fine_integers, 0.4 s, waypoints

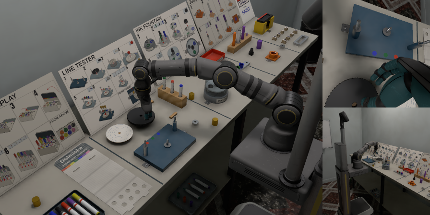R 561 223 932, 43 -36 -83, -64 52 -56, 35, tips 13 16 105, 20 63 105, 5 63 105. Base. Camera -266 1132 1920, 50 -61 -62, -78 -63 -1
56087,22277,93190,-11995,25179,-7781,3454,1280,1569,10465,1979,6263,10539,524,6302,10490,0,0,0

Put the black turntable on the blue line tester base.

56170,23101,90046,-13938,23174,-7722,3431,1285,1613,10521,1979,6323,10511,521,6307,10486,4,-1,1
